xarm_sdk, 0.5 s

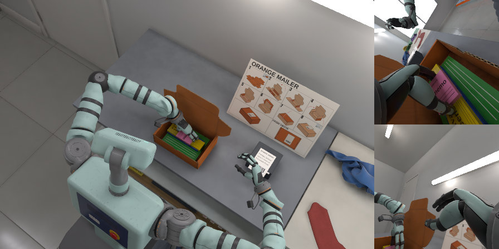R 449 -275 1025, 9 96 -26, 60 15 79, 30, tips 13 18 105, 18 61 105, 4 61 105. L 492 4 873, 13 -1 -99, -1 100 -1, 74, tips 13 4 104, 18 -82 105, 4 -82 105. Base. Camera -121 -403 2300, 40 27 -87, 57 -82 1
right.set_servo_cartesian([448.7, -275.2, 1025.1, 108.0, -34.0, 164.3])
right.set_gripper_position(318)
right.move_thumb(12.9, 17.9, 104.8)
right.move_index(17.6, 60.5, 105.3)
right.move_middle(3.6, 60.8, 104.9)
left.set_servo_cartesian([492.4, 4.1, 873.4, -179.5, 7.6, -179.5])
left.set_gripper_position(776)
left.move_thumb(13.3, 4.1, 104.3)
left.move_index(17.7, -82.1, 105.1)
left.move_middle(3.7, -82.2, 105.2)
base.move(0.0, 0.0, 0.0)

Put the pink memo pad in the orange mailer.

right.set_servo_cartesian([487.3, -230.8, 1027.0, 108.0, -33.7, 163.8])
right.set_gripper_position(315)
right.move_thumb(13.0, 18.0, 104.8)
right.move_index(17.5, 60.1, 105.4)
right.move_middle(3.6, 60.4, 105.4)
left.set_servo_cartesian([458.7, 3.9, 902.7, -180.0, 4.6, -178.8])
left.set_gripper_position(850)
left.move_thumb(13.2, 12.0, 103.3)
left.move_index(17.7, -90.8, 104.0)
left.move_middle(3.8, -89.7, 105.2)
